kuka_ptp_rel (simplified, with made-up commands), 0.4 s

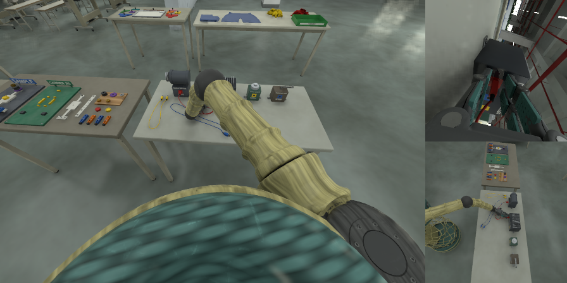R joints 92 -11 2 58 59 72 60, 1037 -217 901, 72 -69 -2, 2 -1 100, 28. Torso joints 761. Base. Head -14 54. Camera 121 -18 1600, 57 -14 -81, -24 -97 0

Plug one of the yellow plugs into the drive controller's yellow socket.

PTP_REL {A1 1.02, A2 -0.80, A3 0.53, A4 2.20, A5 0.31, A6 1.28, A7 0.73}
GRIP(28.1)
